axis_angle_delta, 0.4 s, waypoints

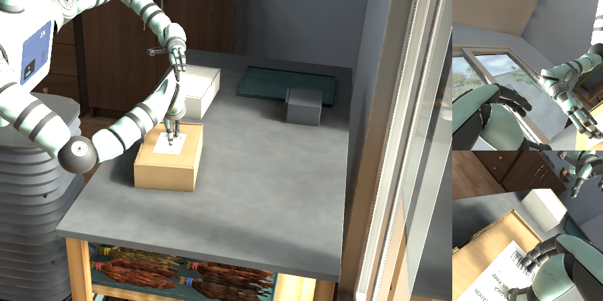R 494 12 88, 0 -1 -100, -5 100 -1, 34, tips 12 15 104, 17 62 105, 3 62 104. L 476 191 206, 29 -71 -65, -25 59 -76, 53, tips 13 -7 104, 18 -72 105, 4 -72 105. Base. Camera 835 -1504 982, -10 85 -51, 99 15 4

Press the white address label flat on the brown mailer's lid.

right position: 0.1 -0.5 0.6; rotation: -0.76 -0.08 -0.65 0.7; gripper: 4.0; thumb: 0.1 -0.3 0.0; index: 0.1 0.5 0.0; middle: 0.0 0.6 0.1
left position: 0.1 0.0 -0.1; rotation: -0.59 0.32 -0.74 0.1; gripper: 5.3; thumb: 0.0 0.0 0.0; index: 0.0 0.0 0.0; middle: 0.0 0.0 0.0
